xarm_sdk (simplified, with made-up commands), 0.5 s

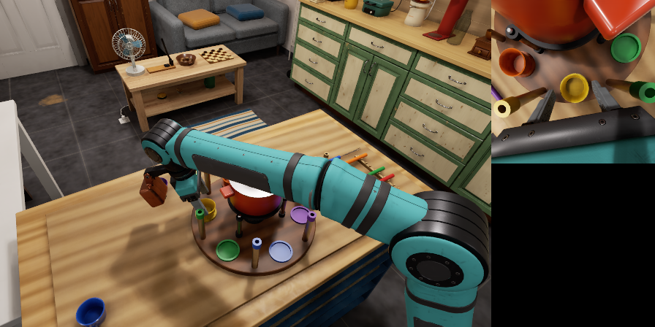R 719 264 85, -16 -28 -95, -87 50 0, 69. Camera 223 486 726, 59 -43 -68, -57 -82 3
arm.set_servo_cartesian([719.3, 263.5, 84.6, 180.0, -18.9, -120.0])
arm.set_gripper_position(534)

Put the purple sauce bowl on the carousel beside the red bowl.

arm.set_servo_cartesian([778.9, 285.5, 111.1, 179.7, -0.2, -115.3])
